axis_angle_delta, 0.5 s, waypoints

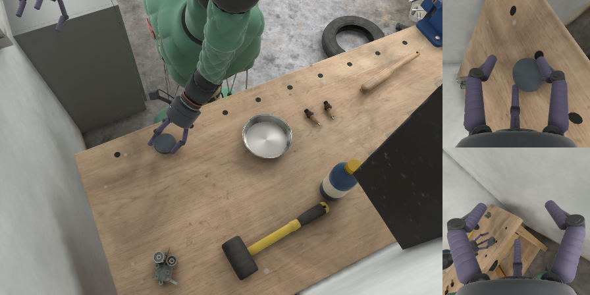R 480 -2 257, 59 79 -20, 79 -61 -6, 102. L 297 368 41, 72 18 -67, -12 -92 -37, 76. Camera 350 850 978, -20 -38 -90, -91 42 2

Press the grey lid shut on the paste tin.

right position: 0.0 0.0 0.0
left position: 0.0 -0.1 -0.6; rotation: -0.21 0.98 -0.05 0.4; gripper: 5.8
